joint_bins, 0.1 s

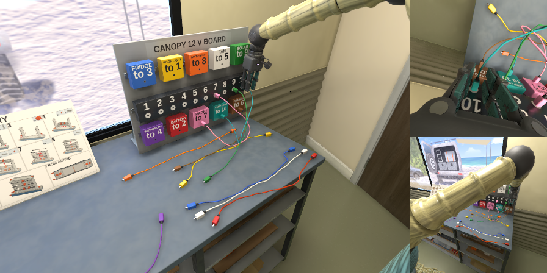R joints 130 46 16 69 -46 -56 2, 861 -658 1064, 16 -2 -99, 12 99 -1, 26. Torso joints 706. Camera 231 162 1439, 64 -54 -55, -66 -75 -3

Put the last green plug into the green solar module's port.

140 131 122 139 124 127 132 59 128
